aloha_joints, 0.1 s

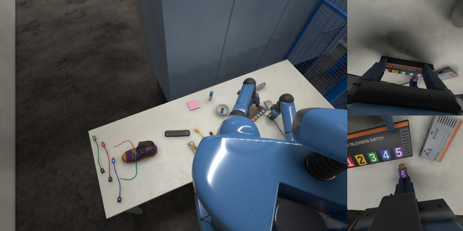R joints -18 34 63 -1 -98 -43, 599 -48 25, -1 -2 -100, 88 -48 0, 6. L joints -3 42 44 26 -99 -115, 612 91 32, -23 -42 -88, 88 -48 0, 94. Torso joints 713. Base. Camera -246 297 1250, 44 22 -87, 38 -92 -4
[-0.055, 0.740, 0.769, 0.449, -1.724, -2.000, 1.00, -0.318, 0.588, 1.103, -0.016, -1.713, -0.754, 0.06, 0.713, 0.000, 0.000, 0.000]

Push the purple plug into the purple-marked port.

[-0.063, 0.730, 0.739, 0.446, -1.690, -2.011, 1.00, -0.336, 0.635, 1.004, -0.046, -1.682, -0.738, 0.00, 0.711, 0.000, 0.000, 0.001]
